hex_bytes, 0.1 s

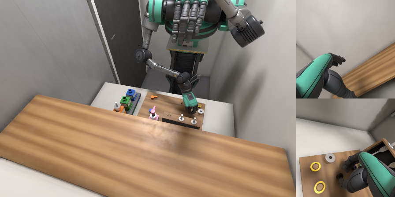R 210 805 532, 0 100 0, 39 0 -92, 24, tips 15 27 125, 23 67 125, 6 66 126, -10 40 66, -22 39 59. L 71 230 394, -14 87 -48, 24 50 83, 96, tips 15 12 123, 21 -106 124, 4 -106 125, -13 -107 122, -28 -104 102. Base. Camera 855, -6 78 62, 100 8 0

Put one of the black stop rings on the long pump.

7FC804823800800800BEF800800800800800800800800800800800800800800800800800800800800800000800800800800800800800800800800800800800800800800800800
